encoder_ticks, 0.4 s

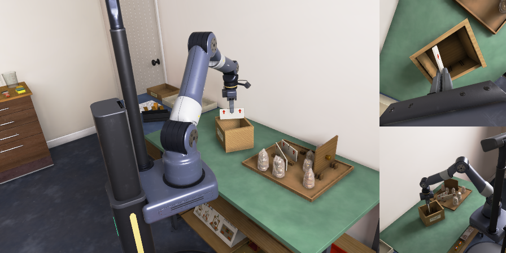R joints -39 47 68 0 65 67, 479 339 182, 1 0 -100, -46 -89 0, 3. Torso joints 562. Base. Camera -238 -882 782, 33 84 -43, 91 -40 -9
1604,2577,2823,2045,2788,2808,3,562,0,0,2048

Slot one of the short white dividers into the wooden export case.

1604,2610,2845,2045,2733,2724,0,562,0,0,2048
